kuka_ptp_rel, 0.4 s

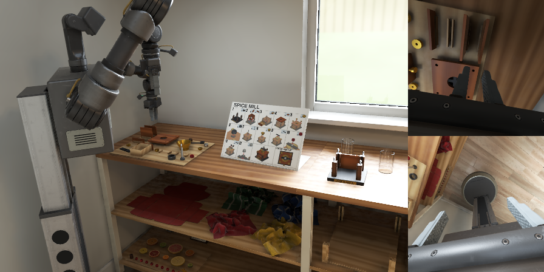R joints 141 7 -89 119 -66 47 -147, 312 -15 469, 0 0 -100, 0 -100 0, 110. L joints 101 74 -128 52 -69 19 23, 374 768 132, 1 -1 -100, 73 68 0, 24. Torso joints 831. Base. Camera 156 -1448 755, 22 92 -33, 97 -25 -6

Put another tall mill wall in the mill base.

R: PTP_REL {A1 0.19, A2 -0.14, A3 0.39, A4 0.22, A5 0.06, A6 0.12, A7 0.57}
L: PTP_REL {A1 -0.07, A2 0.02, A3 0.06, A4 -0.12, A5 0.06, A6 0.13, A7 -0.10}
SET_base({forward -18.2, left -0.3, turn_left 1.48})
